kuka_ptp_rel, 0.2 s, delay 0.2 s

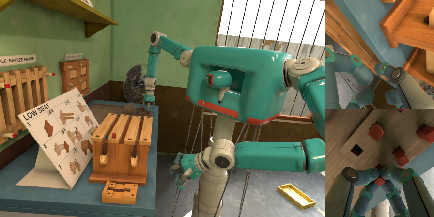R joints 3 113 -87 116 -120 7 72, 52 -593 53, 0 0 -100, -77 64 0, 6, tips 0 -9 122, 9 0 122, 0 10 122, -10 0 122. L joints 47 46 -75 100 -106 27 26, 432 69 79, 20 -71 -68, 81 -27 52, 6, tips 0 0 123, 19 0 91, 0 -19 91, -19 0 91. Torso joints 592. Base. Camera 866 456 505, -64 -70 -31, -76 65 10

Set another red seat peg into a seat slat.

R: PTP_REL {A1 -2.93, A2 3.71, A3 3.05, A4 2.40, A5 9.82, A6 -0.70, A7 -9.17}
R: GRIP(0.0)
R: SET_thumb({thumb_x 0.0, thumb_y 1.1, thumb_z -0.6})
R: SET_index({index_x -1.6, index_y 0.0, index_z -0.6})
R: SET_middle({middle_x 0.0, middle_y -1.5, middle_z -0.6})
R: SET_ring({ring_x 1.1, ring_y 0.0, ring_z -1.1})
L: PTP_REL {A1 -0.02, A2 0.05, A3 -0.01, A4 0.00, A5 0.10, A6 -0.05, A7 -0.10}
L: GRIP(5.7)
